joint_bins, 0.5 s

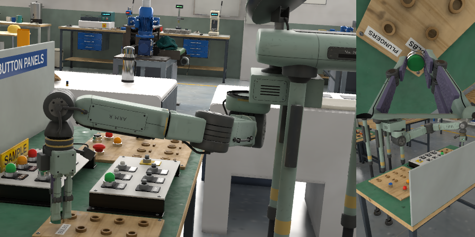R joints -82 99 84 67 84 99 155, 650 465 51, 0 0 -100, -63 78 0, 31. Torso joints 620. Base. Camera 253 1642 532, 11 -97 -20, -99 -12 6

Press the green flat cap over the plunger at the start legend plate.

85 134 105 222 108 136 126 1 128 128 128 128
